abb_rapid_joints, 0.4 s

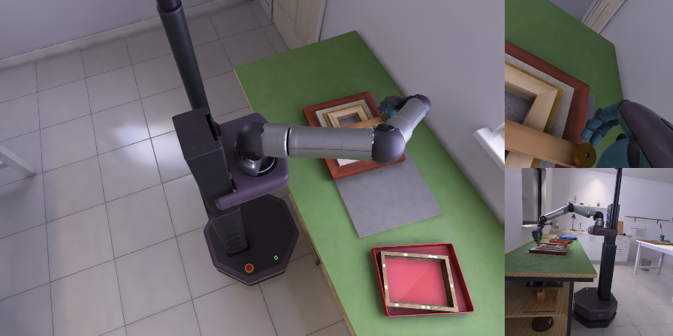R joints 32 77 56 71 -26 41 -67, 650 77 917, 0 -1 -100, 32 95 -1, 35, tips 15 22 124, 24 72 125, 6 72 125, -10 41 66, -22 39 59. Torso joints 785. Base. Camera -83 -459 1989, 12 43 -90, 94 -35 -4
MoveAbsJ [32.1,76.7,55.6,70.7,-26.1,41.4,-66.8], vmax, fine, tool0;
g_MoveTo 35.1;
Set_thumb [15.2,21.9,124.2];
Set_index [23.5,71.9,125.1];
Set_middle [6.4,72.1,124.9];
Set_ring [-9.7,40.5,65.6];
Set_little [-21.6,39.2,59.4];
Set_torso [784.8];
Set_base [0.0,0.0,0.0];

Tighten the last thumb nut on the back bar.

MoveAbsJ [16.0,88.5,61.9,34.3,-30.6,90.1,-113.9], vmax, fine, tool0;
g_MoveTo 35.2;
Set_thumb [15.0,21.7,124.2];
Set_index [23.2,72.3,125.3];
Set_middle [6.1,72.0,124.6];
Set_ring [-9.8,40.1,65.8];
Set_little [-21.3,39.5,59.3];
